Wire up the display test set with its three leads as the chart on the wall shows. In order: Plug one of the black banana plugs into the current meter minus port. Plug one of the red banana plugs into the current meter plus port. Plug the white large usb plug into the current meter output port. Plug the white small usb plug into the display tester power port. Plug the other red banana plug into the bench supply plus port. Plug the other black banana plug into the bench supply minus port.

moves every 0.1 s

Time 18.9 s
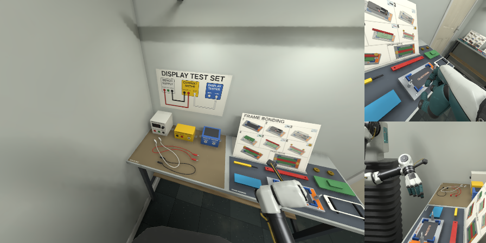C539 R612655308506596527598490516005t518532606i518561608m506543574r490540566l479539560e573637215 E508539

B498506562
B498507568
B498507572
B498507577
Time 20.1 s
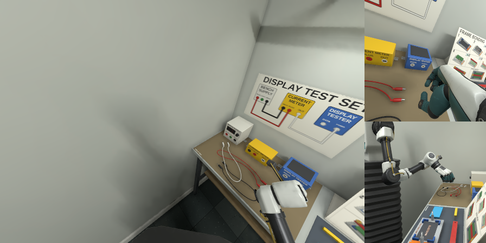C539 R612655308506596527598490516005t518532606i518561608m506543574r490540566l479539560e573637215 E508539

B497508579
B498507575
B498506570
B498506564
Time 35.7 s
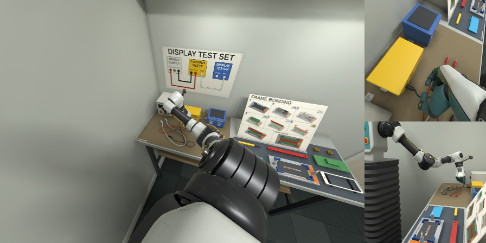C547 R498661407469587538587542473008t517531607i518564608m506544574r490540564l478539557e528615325 E445546

Rr500500502
Rl500500502
R500498499
R500494498499497500500t500502499i500498499l501500501
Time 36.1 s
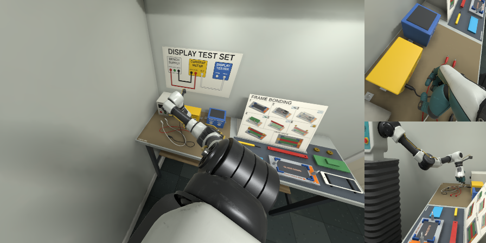C547 R498661407469587538587542473008t517531607i518564608m506544574r490540566l478539559e529615324 E445546

R500488497497493500500t501505498i501495498m500500498r500500498l501500499
R500484497494486500500t500502499i500498499m499500500r500500499l501500500
R500484497491478501500t500504499i500496499m500500498r500500498l500500499
R499486496488472501500t500499501i500500501m500500501r500500501l500500501
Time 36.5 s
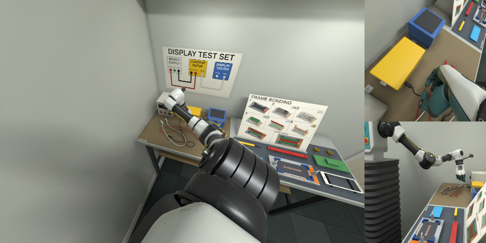C547 R497657406464589527590541484003t518534605i518560607m506543573r490540565l479539559e532612326 E445546

R499488495487469501500t500498501i500501501
R498489495487469502500m500500502
R498490495487468503500
R497491495487469503500
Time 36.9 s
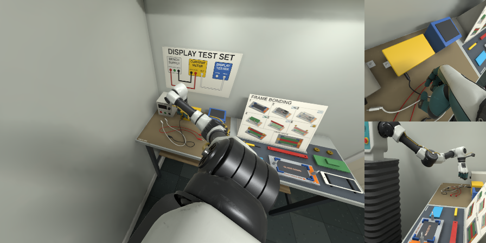C547 R496653403457590495589543514005t518532606i518561608m506543574r490540566l479539560e533608330 E445546

R497492494487469503500
R496492494488469503500
R496493493489469504500
R496493493489469504500
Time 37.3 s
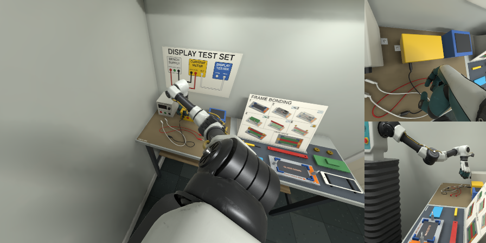C547 R495651400462585465576551540005t518532606i518561608m506543574r490540566l479539560e529605332 E445546

R496494492489470505500
R495494492489470505500
R494494490490470505500
R494493489492473504500
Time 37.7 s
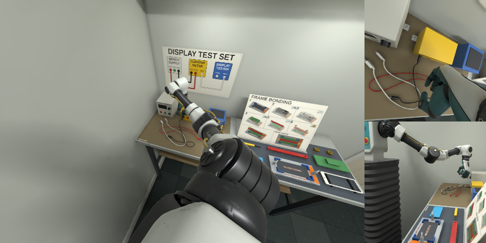C547 R494649397475576440553562557005t518532606i518561608m506543574r490540566l479539560e523603335 E445546

R495493487494480503500
R496494488496488502500
hold
hold
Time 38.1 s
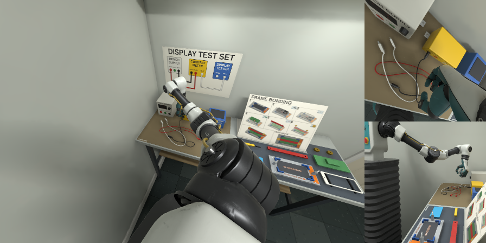C547 R493647393486572432540567563005t518532606i518561608m506543574r490540566l479539560e521603335 E445546

hold
hold
hold
B498496503
B495490509
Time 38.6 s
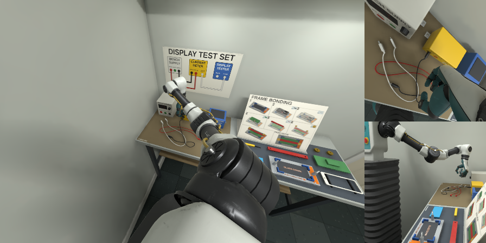C546 R493647393486572432540567563005t518532606i518561608m506543574r490540566l479539560e522603335 E445546

B491483516
B488477522
B485471526
B483466530
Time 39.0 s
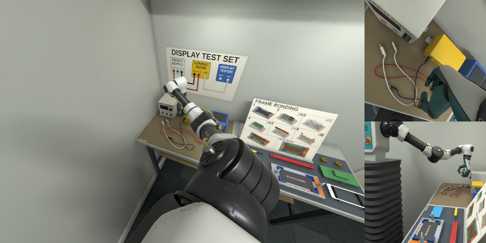C546 R494647393485572432540567562005t518532606i518561608m506543574r490540566l479539560e521602334 E445546

B482464532
B482463534
B483465533
B484467530
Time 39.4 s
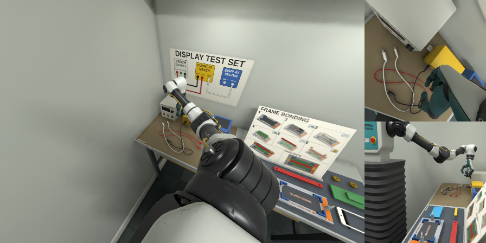C547 R493647393485572432540567562005t518532606i518561608m506543574r490540566l479539560e520603333 E445546

B486472526
B488477521
B491484515
B495491508
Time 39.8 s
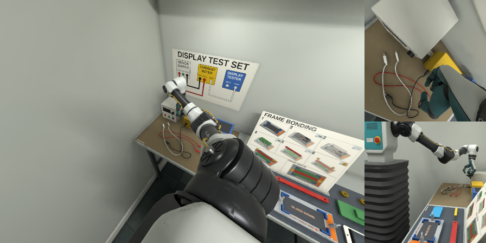C547 R492647392485572432540567562005t518532606i518561608m506543574r490540566l479539560e520603333 E445546

hold
hold
hold
hold
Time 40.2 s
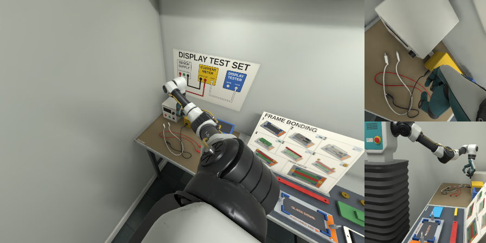C547 R493647393486572432540567563005t518532606i518561608m506543574r490540566l479539560e522603335 E445546

hold
hold
hold
hold
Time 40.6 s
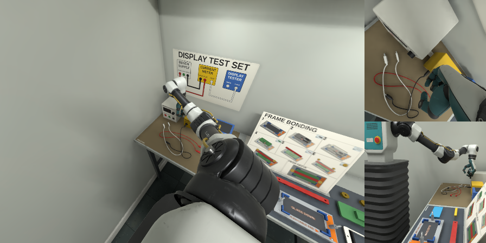C547 R493647393485572432540567562005t518532606i518561608m506543574r490540566l479539560e521603334 E445546

hold
R506500492500498501500
R512502485499495502500
R516504480498485506500
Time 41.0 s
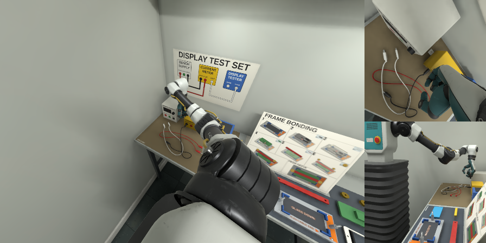C547 R496648390487571431536568564005t518532606i518561608m506543574r490540566l479539560e526604334 E445546

R515505480497475510500
R514505481496469513500
R512505482496467515500
R511505483496467515500
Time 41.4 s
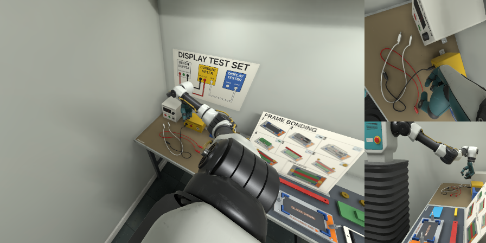C547 R501651383504567426498574567005t518532606i518561608m506543574r490540566l479539560e539602332 E445546

R511506484497466515500
R510505484497467515500
R510505484497467516500
R510505484497467516500
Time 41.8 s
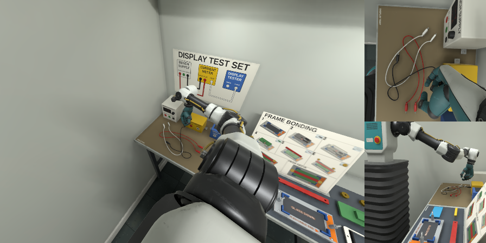C547 R506653378523567429456572554005t518532606i518561608m506543574r490540566l479539560e548598331 E445546

R510505485497467517500
R509505485497468517500
R509505485498468517500
R509505485498468517500
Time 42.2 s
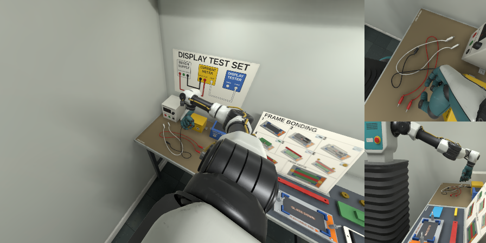C547 R510656373536571440425560526005t518532606i518561608m506543574r490540566l479539560e553595331 E445546

R510505485498468517500
R510505485498468518500
R510505485498468518500
R510505485499468519500
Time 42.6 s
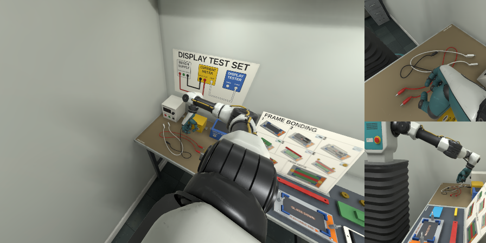C547 R514659369541579454410541489005t518532606i518561608m506543574r490540566l479539560e557592331 E445546

R510506485498469519500
R511506485499469519500
R510507485499469520500
R511507486499469520500
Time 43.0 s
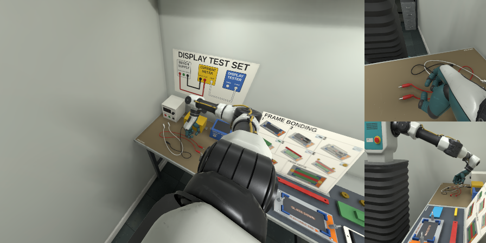C547 R518662364536588469414518452005t518532606i518561608m506543574r490540566l479539560e559590330 E445546

R511508487499469521500
R511508487499470520500
R510510487499472520500
R509512488499479515500
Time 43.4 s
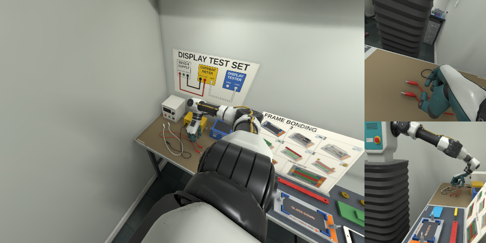C547 R521667360522595478436497423005t518532606i518561608m506543574r490540566l479539560e561591329 E445546

R507513491499486510500
R504509495500493505500
hold
hold
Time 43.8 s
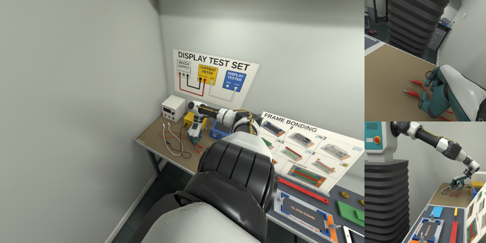C547 R523670359517596480443493418005t518532606i518561608m506543574r490540566l479539560e560594327 E445546

hold
R504505496500497499500
R509513494500495499500
R511520494500494499500
R508521495500495500500
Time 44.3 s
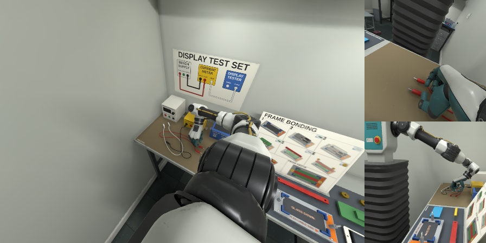C547 R525675358519596481447493415005t518532606i518561608m506543574r490540566l479539560e559598326 E445546

R504520497
R502517498
R500510499
hold
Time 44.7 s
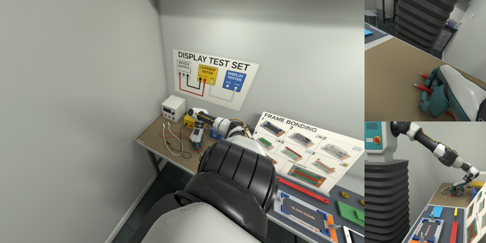C547 R527682357519596481449493414005t518532606i518561608m506543574r490540566l479539560e555604323 E445546

hold
hold
hold
Rt500505500i500495500
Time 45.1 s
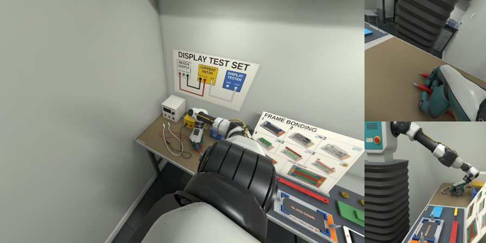C547 R527682357519596481449493414005t518532606i518561608m506543574r490540566l479539560e555604323 E445546

hold
Ri501495500
Rt500499500i500499499
Rt500503498i501495497m500500498r500500498l500500498
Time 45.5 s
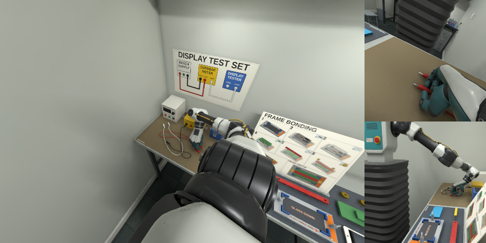C547 R527682357519596481449493414001t518535607i519558608m506543574r490540566l479539560e555604323 E445546

Rt501507496i502492495m500500497r500500497
R500499499t501508496m500500497r500500497l501500497
R499499499t501509495i501492496m500500497r500500497
R499500498t501509496m500500497r500500497l501501497
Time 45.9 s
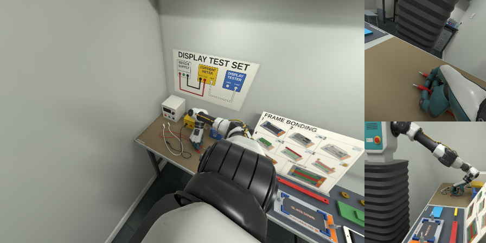C547 R527682357519596481449493414000t518536605i519557607m506543571r490540563l479539557e555604323 E445546

Rm500500497r500500497
Rm500500497r500500497l500500498
Rt501508496m500500497r500501497l500500498
hold
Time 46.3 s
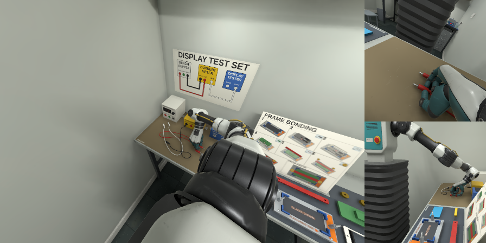C547 R527682357519596481449493414000t518536605i519557607m506543567r490540559l479540554e555604323 E445546

Rm500500497r500501498l500501498
hold
hold
R496491501503496500500t501510495i502490495m500501499r499501499l500501499
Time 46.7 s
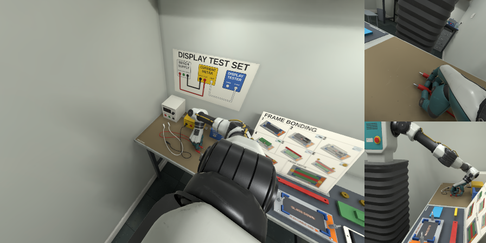C547 R527682357519596481449493414000t518536605i519557607m506543564r491541557l479541552e555604323 E445546

R493484502506491501500t502513493i503487493
R489480505512483503500t502514492m500501499r499501499
R486482506516477504500t502515492i503486492r500501499
R483485508519473505500
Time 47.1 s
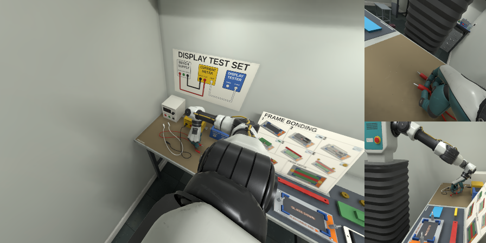C547 R523677359518598497466503406000t518536605i519556607m506545563r490542556l478542551e560599324 E445546

R482488509520471506500
R482491510520471506500
R483492510520471506500
R483494510520471506500
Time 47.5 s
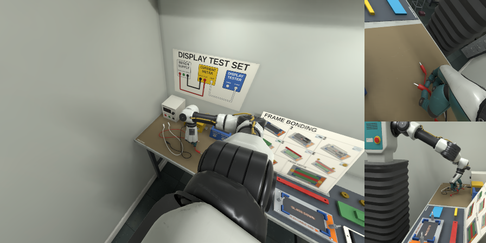C547 R517674364506596527501527404000t518536606i519557608m506545563r490543556l478542551e564595324 E445546

R483495511521471505500
R483496512521471505500
R484497513521471506500
R485498514520470506500
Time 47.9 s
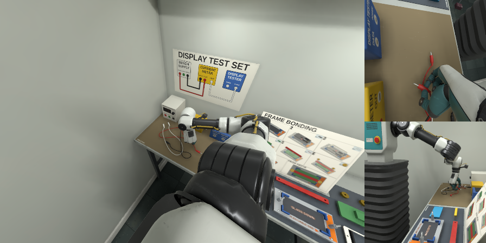C547 R510672370485585550532552421000t518536606i519557608m506545563r490543556l478542551e568593323 E445546

R485500515520470506500
R485502515520472505500
R487504515519474505500
R491505515515480504500
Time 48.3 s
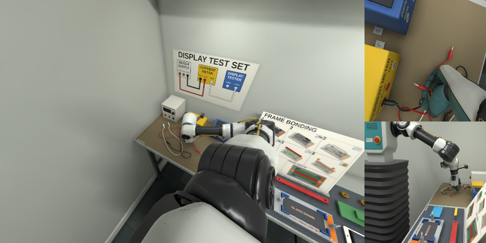C547 R503672376459569559551571452000t518537606i519557608m506545563r490543556l478542551e571596318 E445546

R495507514510487502500
R497505510505494501500
hold
hold
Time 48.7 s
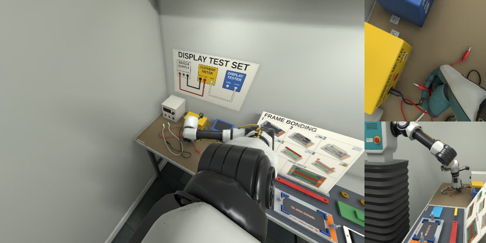C547 R502674380450563559555576465000t518537606i519557608m506545563r490543556l478542551e570600315 E445546

hold
R504498507502499499500
R508498515503497499500
R511498521503497498500
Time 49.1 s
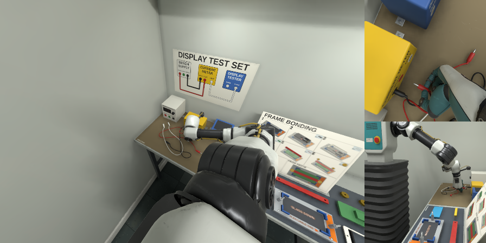C546 R504674384449562560556577468000t518537606i519557608m506545563r490543556l478542551e571599316 E445546

R510499519502498498500
R508498516
R506498511
R504498508
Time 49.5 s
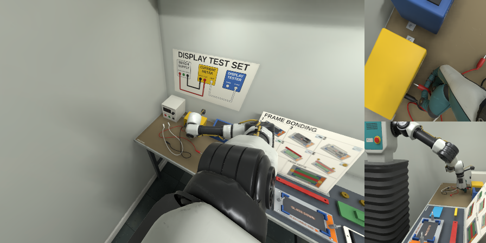C547 R507674390449562560557576470000t518537606i519557608m506545563r490543556l478542551e570596318 E445546

R502498505
R502498503
R501498502
R501499501
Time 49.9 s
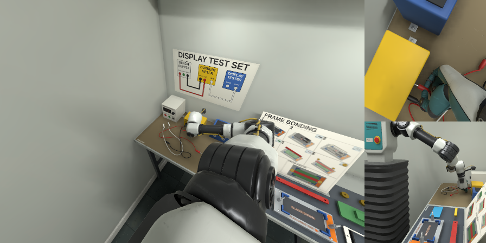C547 R508674391449562560557576470000t518537606i519557608m506545563r490543556l478542551e570596319 E445546

R500499501
hold
hold
R501499502
R502498504
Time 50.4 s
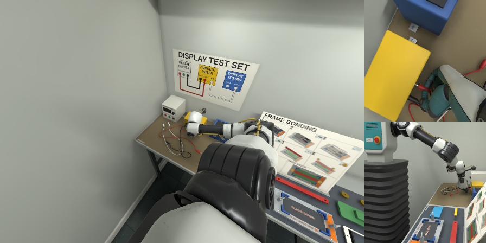C546 R508674391449562560557576470000t518537606i519557608m506545563r490543556l478542551e570596319 E445546

R503498507
R503497508
R502497509
R503497509
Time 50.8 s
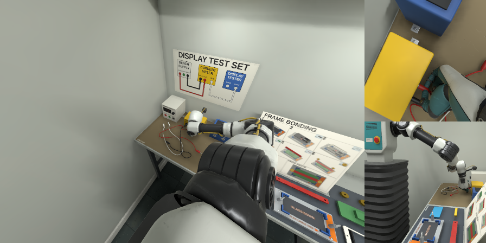C546 R509674393449562560557576470000t517537605i518557608m506545563r490543556l478542551e570595320 E445546

R503497510
R503497510
R502497509
R502497509
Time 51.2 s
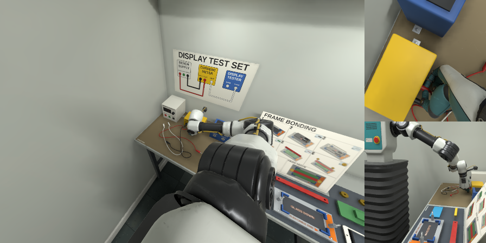C546 R510674395449562560557576469000t516537605i518557608m506545563r490543556l478542551e570595321 E445546

hold
hold
hold
R500497504
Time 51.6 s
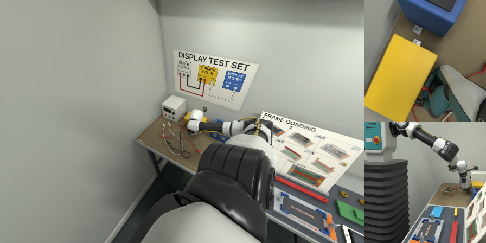C546 R510674396449562560557576469000t515537605i518557608m506545563r490543556l478542551e570595321 E445546

R499498501
R498498498
R497499496
R498498496
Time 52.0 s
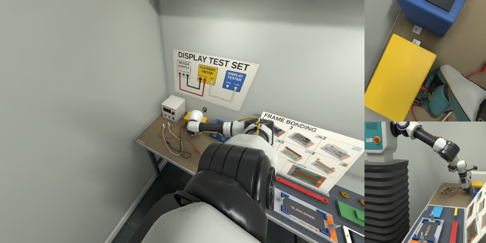C547 R509674394449562560557576470000t517537605i518557608m506545563r490543556l478542551e570595319 E445546

hold
R498498497
hold
hold
R498498498t500507496i501492496
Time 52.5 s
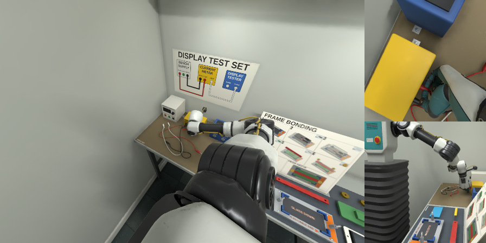C547 R509674393449562560558576470000t518537606i518557608m506545563r490543556l478542551e570594319 E445546

R499498499t499500500i500499500
R499498500t500498500i500502500
R500497499t500496500i499504500
R504493495501500500500t500494501i499506499m500499503r500499502l500499501
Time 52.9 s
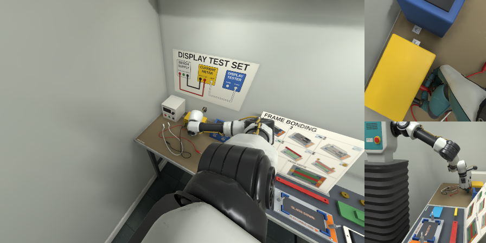C547 R509673393449562560557576470004t517533606i518560608m506545563r490543556l478541551e570594320 E445546

R508488490t500495501i499506499m500499507r500497503l501497503
R506488487t500498500i500503499m500499508r500498506l501498505
R500492489499499500500m500500506r500499504
Ri500499501m500500505l500500502
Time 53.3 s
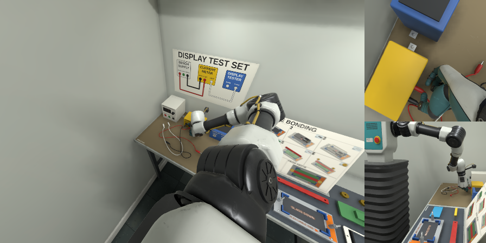C547 R511670390449561560558576471009t517530606i518564607m506543571r490540561l479539556e570574329 E445546

Rr500500502l500501503
Ri500499500r500500502
R500498499r500500502l500500502
Rr500500502l500500501
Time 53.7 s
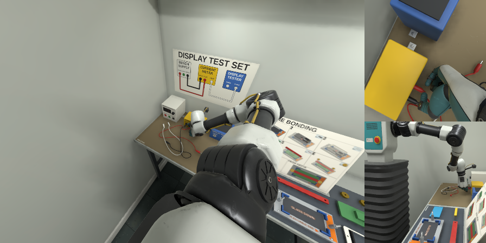C547 R511670390449562560557576471008t517530606i518563608m506543574r490540564l478540558e569572330 E445546

Rr500500502
R500498499500501500500r500500502l501500501
R499498497500502501500
R498498494500505502500
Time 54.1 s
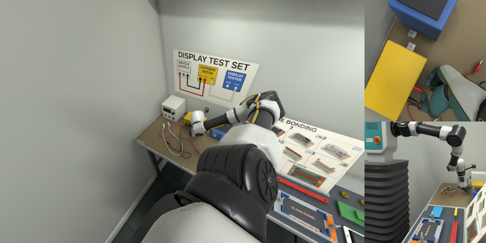C547 R511670389449561561556577470008t517530606i518563608m506543574r490540566l479539559e570573329 E445546

R497498490501508503500
R496498486502512505500
R494498483503515507500
R492496481504518509500
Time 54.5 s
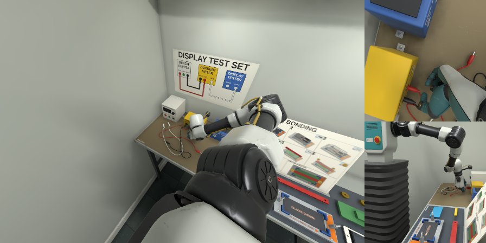C547 R510670385456556570546581463008t517530606i518563608m506543574r490540566l479539559e571575327 E445546

R490493480505521511500
R488490479506523513500
R487487479506524515500
R487484481506525517500
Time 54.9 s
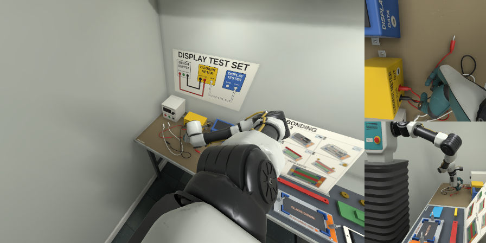C547 R506666378470544584519589460008t517530606i518563608m506543574r490540566l479539559e576585319 E445546

R487482482507524517500
R488482484507523517500
R489482485506521517500
R491483488505518515500
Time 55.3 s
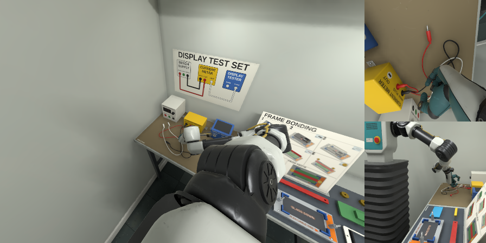C546 R503659373488533594487593466008t517530606i518563608m506543574r490540566l479539559e578594312 E445546

R493486490504514512500
R495489494503510509500
R497493496502505505500
R498497499501502502500
